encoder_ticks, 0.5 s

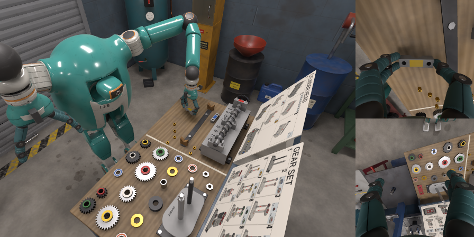R joints 125 85 -84 96 -62 107 131, 418 -319 1205, 0 0 -100, 0 100 0, 126, tips 0 -75 146, 12 74 147, -12 74 147. L joints 97 91 -109 123 -92 59 41, 356 348 862, -1 0 -100, 99 -17 -1, 68, tips 0 47 146, 12 -38 147, -12 -38 147. Torso joints 471. Base. Camera 901 -342 1629, -49 53 -70, 73 69 1
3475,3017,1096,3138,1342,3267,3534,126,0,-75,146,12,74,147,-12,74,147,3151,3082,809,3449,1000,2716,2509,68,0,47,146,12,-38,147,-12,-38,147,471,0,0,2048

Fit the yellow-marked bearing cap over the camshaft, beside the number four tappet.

3473,3016,1095,3136,1342,3266,3533,126,0,-75,146,12,74,147,-12,74,147,3273,3083,858,3368,1148,2849,2458,52,0,41,146,12,-34,147,-12,-32,146,471,0,0,2048
